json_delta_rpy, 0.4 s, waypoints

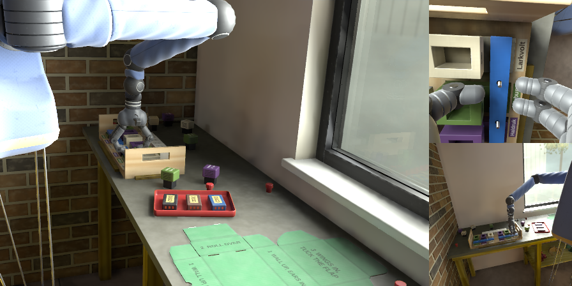R 631 134 934, 0 5 -100, -91 42 2, 37, tips 0 -32 157, 15 28 159, -15 27 159. Base. Camera -478 -1319 1518, 71 65 -28, 69 -72 6

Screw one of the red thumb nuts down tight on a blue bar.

{"arm": {"position": {"x": 0.4, "y": 0.8, "z": 5.6}, "rotation": {"roll": -0.5, "pitch": 0.2, "yaw": 0.4}, "grip": 0.25, "thumb": {"thumb_x": 0.0, "thumb_y": 1.1, "thumb_z": 0.5}, "index": {"index_x": 0.0, "index_y": 0.8, "index_z": 0.8}, "middle": {"middle_x": 0.0, "middle_y": 1.0, "middle_z": 1.0}}, "base": {"forward": -0.6, "left": -0.4, "turn_left": 0.0}}
